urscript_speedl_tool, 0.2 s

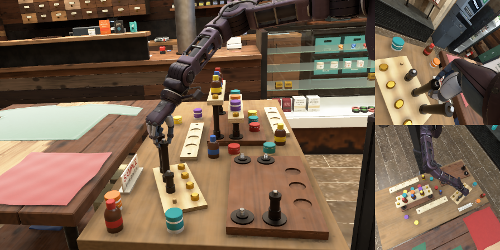R -95 341 806, 0 100 0, -77 0 -64, 15, tips 12 19 104, 13 56 105, 6 36 62, -8 33 56, -18 33 50. Base. Camera 477, -2 34 94, 100 7 0

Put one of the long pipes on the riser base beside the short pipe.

speedl(in_tool([0.001, 0.000, -0.013, 0.00, 0.00, 0.00]), a=5)
rq_move(255)
set_thumb([0.015, 0.122, -0.050])
set_index([0.023, -0.108, -0.054])
set_middle([0.000, 0.000, -0.015])
set_ring([0.000, 0.000, -0.015])
set_little([0.006, -0.001, -0.008])
set_base([0.000, 0.000, 0.00])
